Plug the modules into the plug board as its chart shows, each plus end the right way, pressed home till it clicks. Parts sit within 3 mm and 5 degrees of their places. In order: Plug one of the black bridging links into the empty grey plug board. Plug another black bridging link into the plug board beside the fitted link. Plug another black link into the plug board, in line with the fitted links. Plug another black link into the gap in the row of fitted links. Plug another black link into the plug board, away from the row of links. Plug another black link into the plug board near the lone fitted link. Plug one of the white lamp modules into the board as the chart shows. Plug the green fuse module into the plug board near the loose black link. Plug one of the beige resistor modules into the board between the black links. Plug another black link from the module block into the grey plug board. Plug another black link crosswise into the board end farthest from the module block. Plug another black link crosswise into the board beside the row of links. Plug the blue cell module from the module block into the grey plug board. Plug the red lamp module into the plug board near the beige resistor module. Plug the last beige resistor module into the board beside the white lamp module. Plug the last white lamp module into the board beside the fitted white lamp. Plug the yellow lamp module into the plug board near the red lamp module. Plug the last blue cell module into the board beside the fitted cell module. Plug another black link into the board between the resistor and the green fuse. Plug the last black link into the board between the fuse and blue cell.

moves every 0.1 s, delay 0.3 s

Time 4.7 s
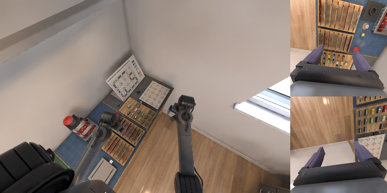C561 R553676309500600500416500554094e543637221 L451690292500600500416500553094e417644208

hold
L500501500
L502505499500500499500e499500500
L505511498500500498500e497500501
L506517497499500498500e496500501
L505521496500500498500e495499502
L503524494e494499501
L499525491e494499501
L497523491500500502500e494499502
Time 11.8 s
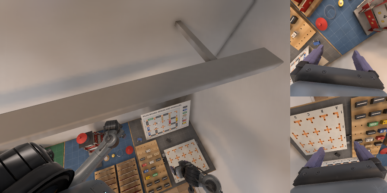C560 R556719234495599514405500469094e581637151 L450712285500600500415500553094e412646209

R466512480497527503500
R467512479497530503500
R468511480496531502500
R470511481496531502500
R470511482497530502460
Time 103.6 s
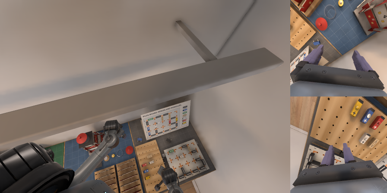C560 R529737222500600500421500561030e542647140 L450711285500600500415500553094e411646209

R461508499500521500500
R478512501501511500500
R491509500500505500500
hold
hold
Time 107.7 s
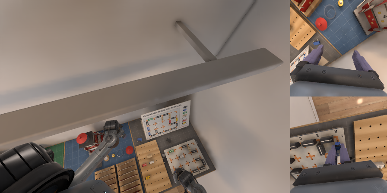C560 R557744219500600500405500469015e560645143 L450712285500600500415500553094e412646208

R499503500
R499504500
R500505500
R501505500
R500505500
R500506500
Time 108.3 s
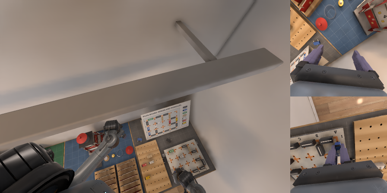C560 R557746218500600500405500469015e560645144 L450712285500600500415500553094e412646208

R500506500
R500505500
R499507500
R499508500
hold
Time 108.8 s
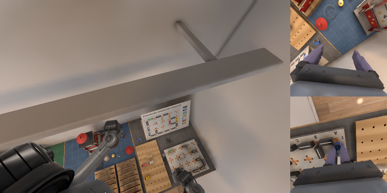C560 R557748218500600500405500469015e560645145 L450712285500600500415500553094e412646208

hold
R499504501500500500510
R499502501500500500515
hold
hold
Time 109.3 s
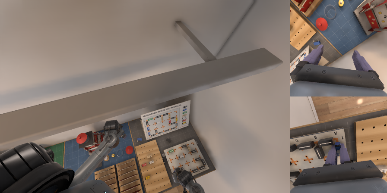C561 R557749218500600499405500469015e560645145 L450712285500600500415500553094e412646208

hold
R500497499
R500486499
R497476500500502500500
R482474504500512500500
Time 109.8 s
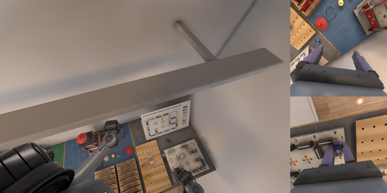C560 R557749219500600500405500469030e560645146 L450712285500600500415500553094e412646208

R464478508500524500500
R455487511500531500500
R455496510500533500500
R459499510500533500500
R460500509500534500500
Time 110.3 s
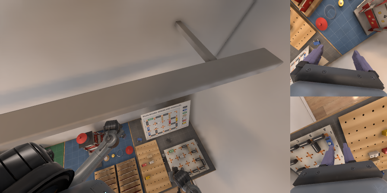C560 R544737221500600500400500500030e549646141 L450712285500600500415500553094e412646209

R460500509500534500500
R460500509500533500500
R460500509500533500500
R459500510500534500500
R456501510500533499500
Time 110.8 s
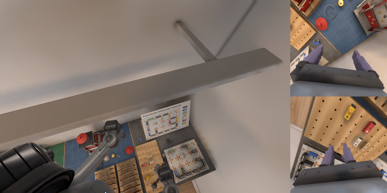C560 R521737226500600500420500560030e540649144 L450712285500600500415500553094e412646209

R455503510500530499500
R466508508501522500500
R480513505501512500500
R492510501500505500500
hold
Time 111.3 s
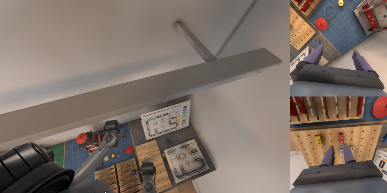C560 R500738231500600500463500593030e533652153 L450712285500600500415500553094e412646209

hold
hold
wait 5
R500509500e499501503
R500518500e496501505
R500520501
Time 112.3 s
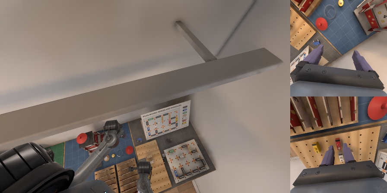C560 R497741232500600500469500595030e528652156 L450712285500600500415500553094e412646208

R500517500500500500470
R500510500
hold
R500500500
hold
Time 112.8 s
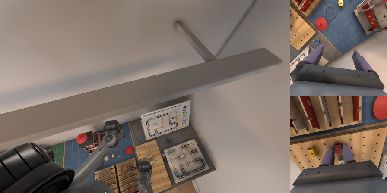C560 R497750232500600500469500595030e526652159 L450712285500600500415500553094e412646209

hold
hold
hold
R500498500
R500487500
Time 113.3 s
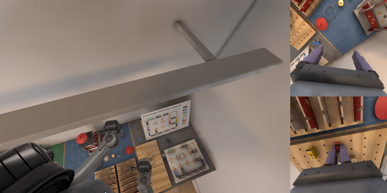C560 R497750232500600500469500595015e526652159 L450712285500600500415500553094e412646208

R503475500500499500500
R515467502500495500500
R529465504499489500500
R545476507499483500500
R556491509500477500500
R561499509500473500500
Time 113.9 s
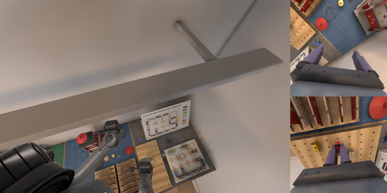C560 R501738233500600500464500593015e533652154 L450712285500600500415500553094e412646208

R562500509500472500500
R560500509500471500500
R560500509500469499500
R561500510500469499500
R561500509500469500500
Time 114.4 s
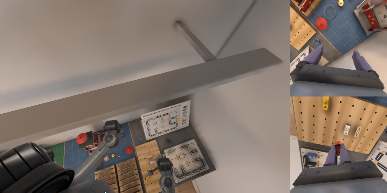C561 R529734237500600500429500571015e535651151 L450712285500600500415500553094e412646208

R560500509500469500500
R559500509500470500500
R560499509500472500500
R559501509500474500500e538496527
R556508509500477500500
